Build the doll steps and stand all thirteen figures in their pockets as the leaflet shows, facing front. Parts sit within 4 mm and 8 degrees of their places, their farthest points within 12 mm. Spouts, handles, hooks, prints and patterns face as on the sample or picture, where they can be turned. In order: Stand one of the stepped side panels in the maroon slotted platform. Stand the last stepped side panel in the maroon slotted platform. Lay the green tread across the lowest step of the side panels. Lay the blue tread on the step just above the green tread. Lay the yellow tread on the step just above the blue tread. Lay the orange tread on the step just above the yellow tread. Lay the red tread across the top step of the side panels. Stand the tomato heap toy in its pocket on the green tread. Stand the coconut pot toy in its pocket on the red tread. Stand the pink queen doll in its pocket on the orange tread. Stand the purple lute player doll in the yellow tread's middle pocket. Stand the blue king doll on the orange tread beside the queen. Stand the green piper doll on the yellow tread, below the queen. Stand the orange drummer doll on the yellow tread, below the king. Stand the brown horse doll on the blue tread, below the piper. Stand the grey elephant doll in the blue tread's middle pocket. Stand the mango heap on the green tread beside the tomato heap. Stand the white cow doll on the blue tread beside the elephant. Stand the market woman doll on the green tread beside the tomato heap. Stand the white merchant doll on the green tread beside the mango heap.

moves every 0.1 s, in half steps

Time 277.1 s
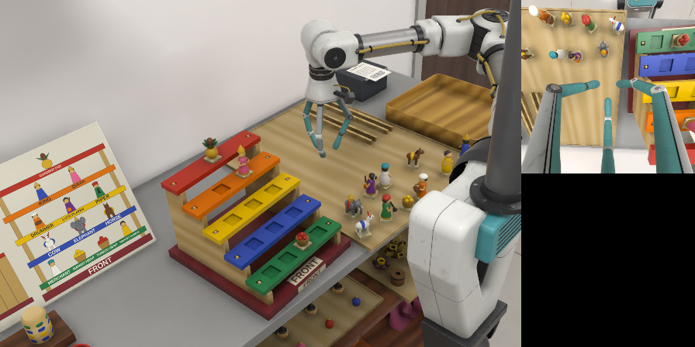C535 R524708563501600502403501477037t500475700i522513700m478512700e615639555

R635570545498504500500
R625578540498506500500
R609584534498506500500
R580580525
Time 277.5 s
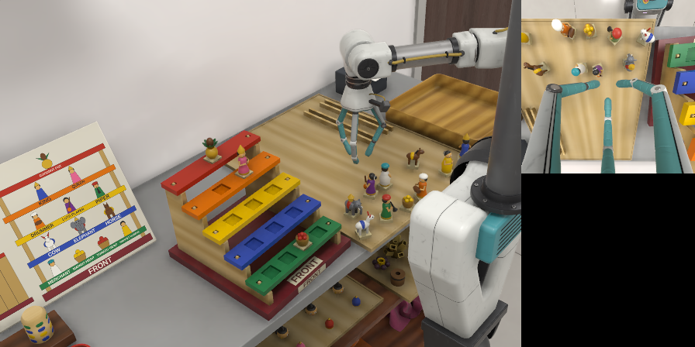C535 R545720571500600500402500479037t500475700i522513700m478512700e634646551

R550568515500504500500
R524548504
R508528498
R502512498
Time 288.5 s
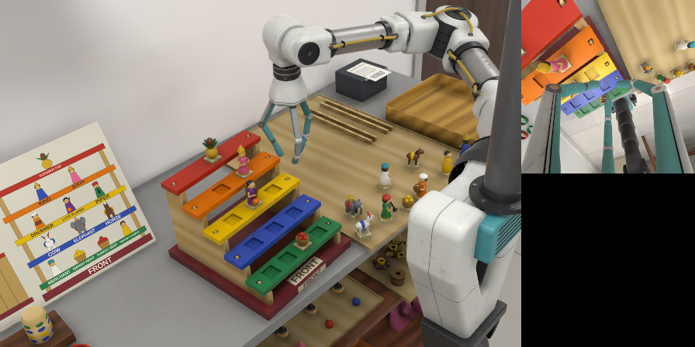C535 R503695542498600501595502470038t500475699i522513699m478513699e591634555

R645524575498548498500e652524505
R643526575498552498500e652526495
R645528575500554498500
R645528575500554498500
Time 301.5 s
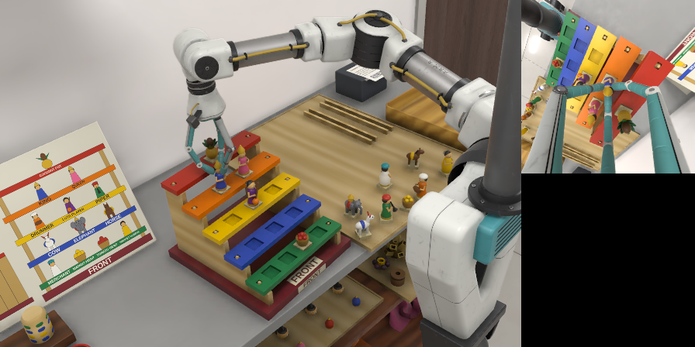C535 R457694530503600498427504569015t500486699i512507699m489507699e547626536

hold
Rt500502500i496498499m504498499
Rt500501500i500500501m500500501
Rt500499500i501501500m499501500
Rt500498500i501501500m499501500
Rt500497500i502501499m498501499
Rt500497500m498501500
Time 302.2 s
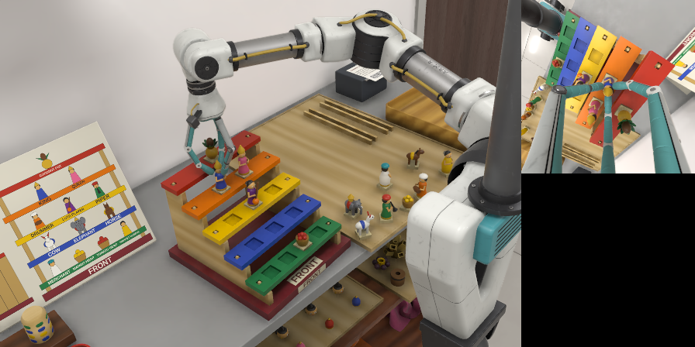C535 R457694530504600498427504569020t500483699i515508699m486508699e547626536

R500498496t500495500i505503500m493504500
Rt500495500
Ri504502501
hold
R500486496
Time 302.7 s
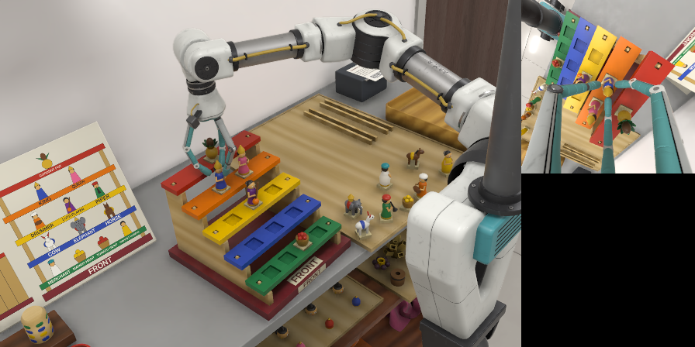C535 R457694530504600498427504569033t500477699i520511699m480512699e547626536

R500468496
R508436496e504466492
R522406498502502500500
R554408505502506500500t500498501i502501500m498501500
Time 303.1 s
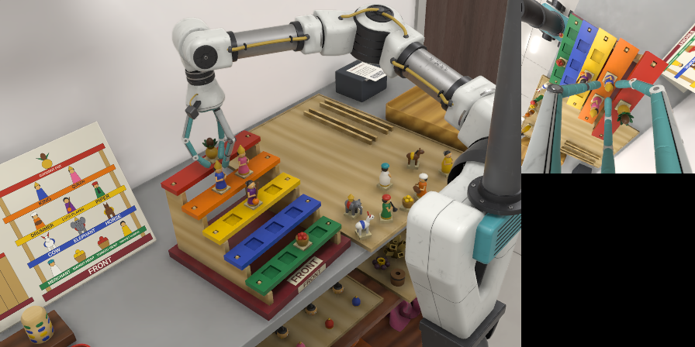C535 R458686530503600498427504569033t500477699i520511700m480512699e548621535

R598442512502508502500
R636490521502508502500t500498500e631490566
R656528525500508502500e651508573
R660552525500506500500
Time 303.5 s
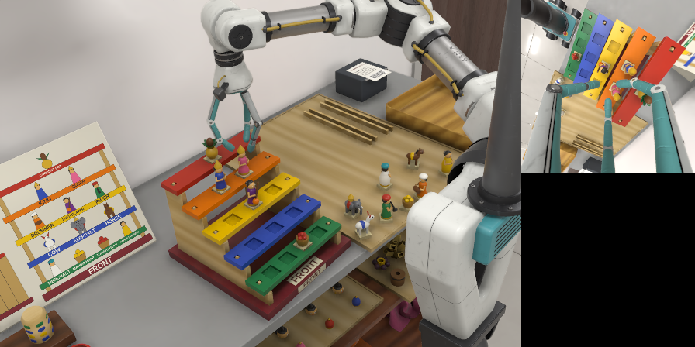C535 R476681533502600500431502572038t500475699i522512700m478513700e566617544

R654566521500506500500
R650574519500506500500
R648576519500506500500
R650576519500506500500e652548525
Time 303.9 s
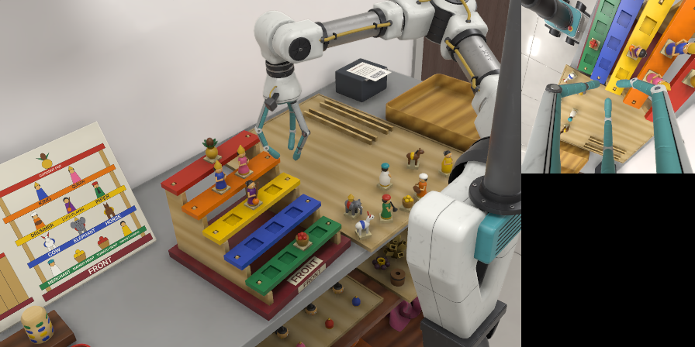C535 R501692538501600500433501574038t500475699i522512700m478513700e590624552

R650576519500508500500e654546513
R650576519
R650576519500506500500
R648578521500506500500
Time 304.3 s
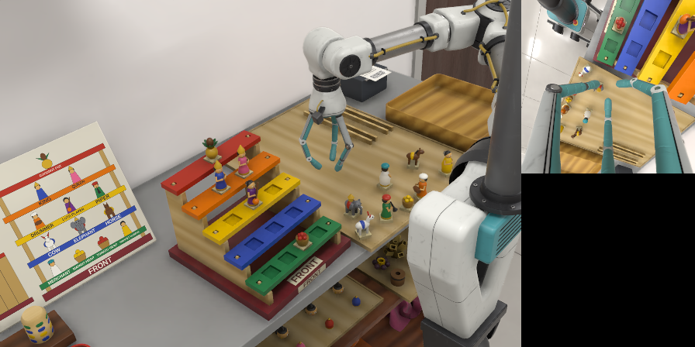C535 R525705541500600500436500577038t500475699i522512700m478513700e615632554

R646582519
R638584519500506500500
R628586516500506500500
R602578512
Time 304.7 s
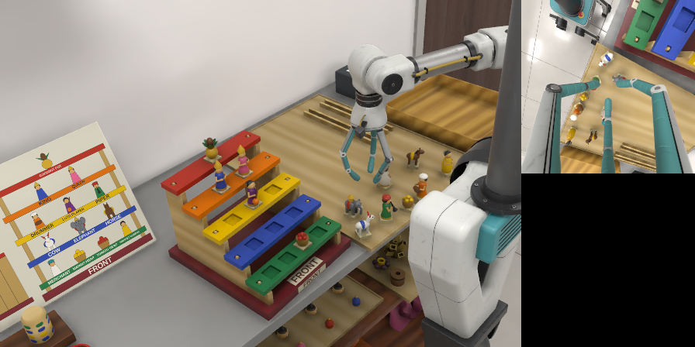C535 R548719545500600500438500579038t500475699i522512700m478513700e639642548

R568566507502504500500
R536548503
R516528498
R506514498
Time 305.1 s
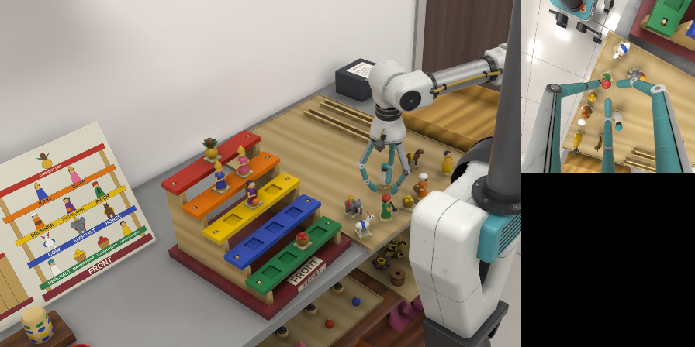C535 R557728547499600500440500580038t500475699i522512700m478513700e648647544

hold
hold
hold
hold
R500518494
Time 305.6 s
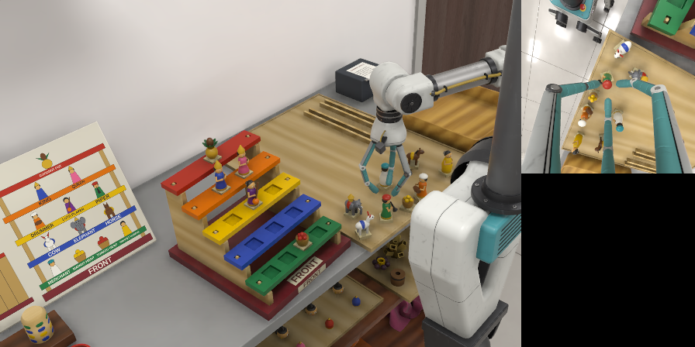C535 R557729547499600500440499580038t500475699i522512700m478513700e648648544

R502536492498502498500
R502548492
R502546496
R500532496
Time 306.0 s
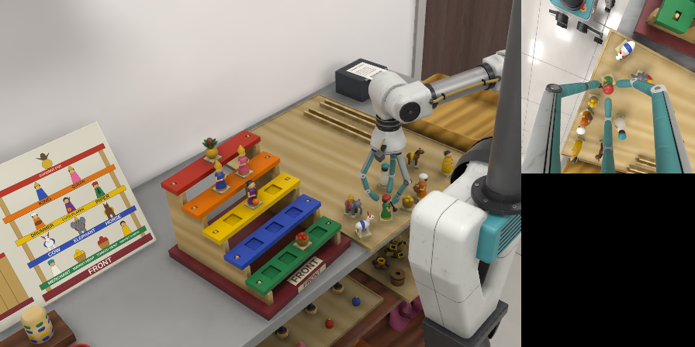C535 R557736546501600499440501580038t500475699i522512700m478513700e647649545

hold
hold
Rt500502500i497499500m502499500
Rt500508500i492496500m507496500
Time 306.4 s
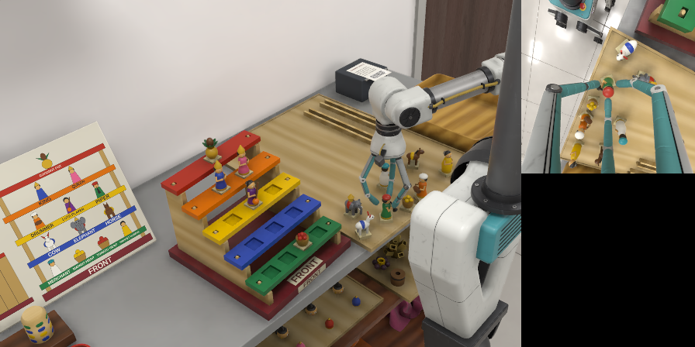C535 R557738546500600499440501580037t500475699i521512700m478512700e647650545

Rt500511500i489494500m510494500
Rt500511500i491495500m510494500
Rt500504499i494497498m506497498
Rt500505497i491495496m508495496
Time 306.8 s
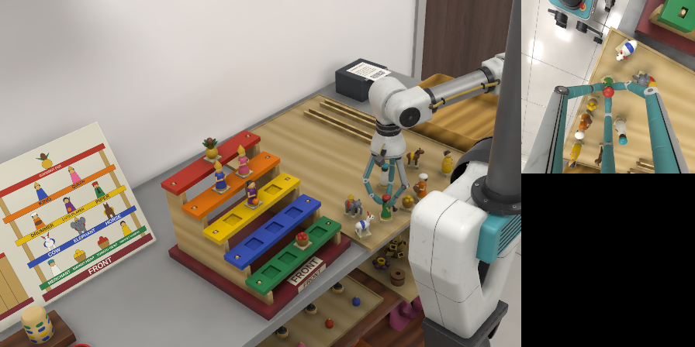C535 R557738546500600499440501580016t500486700i512507700m487507700e647650545

R500496498i492495496
R500486498
R500472498t500505499
R500454496m507497498
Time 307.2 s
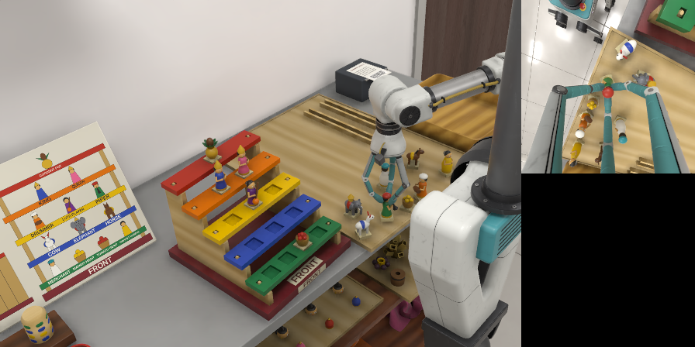C535 R558737546500600499440501580014t500486698i511506699m488507699e647649545

R500444496i494496498e510484492
R500448496e508486494
R500458496e508486494
R500472496
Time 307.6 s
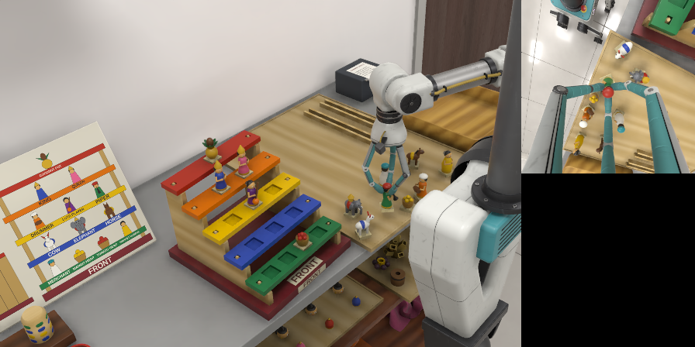C535 R558729546500600499440501580014t500486698i511506699m488507699e648647544

R500482498i493497498m506495498
hold
R500494498
hold
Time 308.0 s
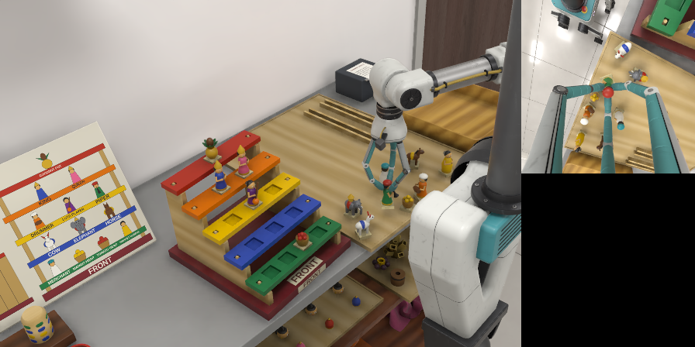C535 R558727546500600499440501580015t500486699i511507699m488507699e648646544

hold
hold
R488482494
R472464493
R440444491502506500500
